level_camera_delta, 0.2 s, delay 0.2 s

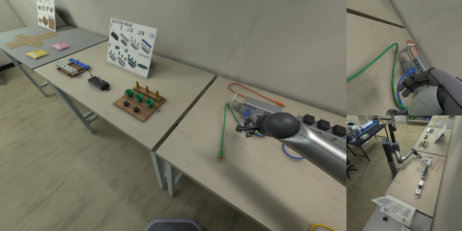R 297 450 315, 3 100 5, 31 -6 95, 32, tips 13 17 104, 20 61 105, 5 62 105, -8 34 56. Base. Head 0 49. Camera 1384, 0 75 66, 100 0 0

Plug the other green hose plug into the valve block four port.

R465502485500443499499t500500500i500500500m500500500r500500500 B500500500 E500500
